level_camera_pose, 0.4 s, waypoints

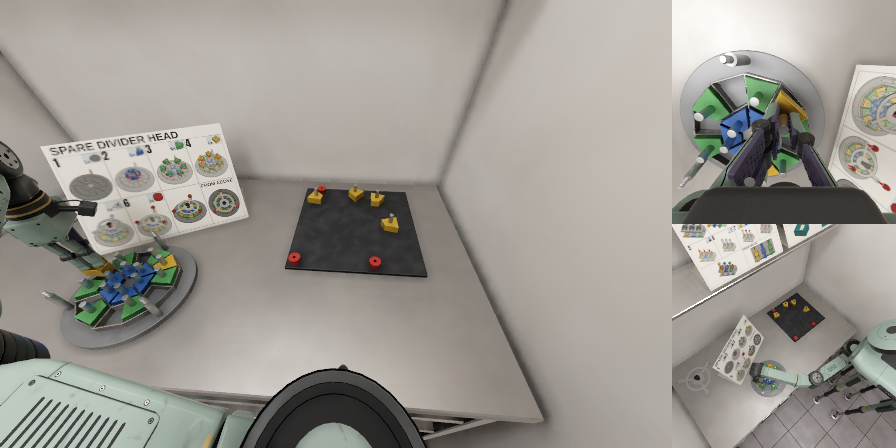R -572 415 326, 0 100 0, -44 0 90, 11. Base. Camera 507, 0 68 73, 100 0 0
R357604331500600500456500590011 B500500500

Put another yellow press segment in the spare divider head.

R357605331500600500458500591007
